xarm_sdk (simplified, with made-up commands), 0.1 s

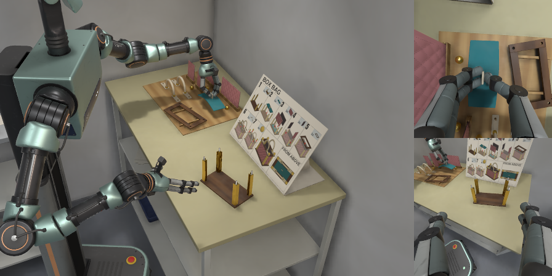R 412 -152 216, 50 71 -50, 82 -58 0, 126, tips 0 -75 146, 12 74 147, -12 74 147. L 511 545 92, 17 -29 -94, -86 -52 0, 0, tips 0 8 145, 12 -8 146, -12 -8 146. Base. Camera 537 -1245 1251, -2 78 -62, 100 3 1
right.set_servo_cartesian([411.6, -151.9, 216.4, -179.5, -60.0, 54.2])
right.set_gripper_position(850)
right.move_thumb(0.0, -74.9, 145.6)
right.move_index(11.5, 73.6, 146.7)
right.move_middle(-11.5, 73.6, 146.7)
left.set_servo_cartesian([511.1, 544.8, 91.8, 179.9, -19.9, -58.9])
left.set_gripper_position(0)
left.move_thumb(0.0, 8.3, 144.9)
left.move_index(11.5, -8.0, 146.3)
left.move_middle(-11.5, -7.9, 146.3)
base.move(0.0, 0.0, 0.0)

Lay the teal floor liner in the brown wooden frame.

right.set_servo_cartesian([411.6, -151.9, 216.5, -179.5, -60.0, 54.2])
left.set_servo_cartesian([511.3, 545.3, 91.7, 179.9, -19.9, -58.9])
left.move_thumb(0.0, 0.6, 141.9)
left.move_index(11.5, -1.1, 143.5)
left.move_middle(-11.5, -1.2, 143.5)
base.move(0.1, 0.1, 0.0)
